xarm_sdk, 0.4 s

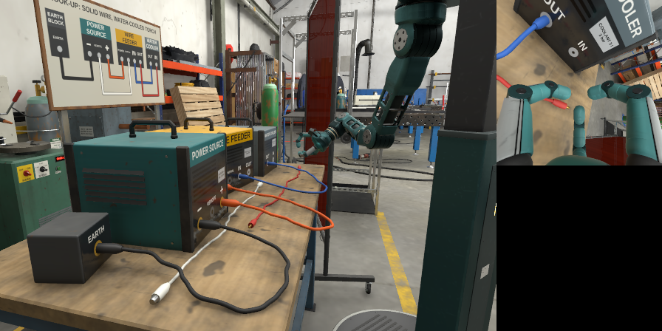R 603 -23 90, 78 40 -49, 59 -72 36, 30, tips 0 -23 136, 20 12 136, -20 12 136. Base. Camera -474 959 344, 82 -53 -22, -55 -84 -1
arm.set_servo_cartesian([602.8, -23.4, 89.8, 143.1, -52.6, 70.3])
arm.set_gripper_position(170)
arm.move_thumb(0.0, -23.0, 136.4)
arm.move_index(19.9, 11.5, 136.2)
arm.move_middle(-20.1, 11.6, 136.1)
base.move(0.0, 0.0, 0.0)

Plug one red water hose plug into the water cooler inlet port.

arm.set_servo_cartesian([599.7, -21.4, 84.0, 163.9, -47.7, 27.7])
arm.set_gripper_position(173)
arm.move_thumb(0.0, -23.1, 136.5)
arm.move_index(20.8, 11.8, 136.0)
arm.move_middle(-20.4, 11.6, 136.2)
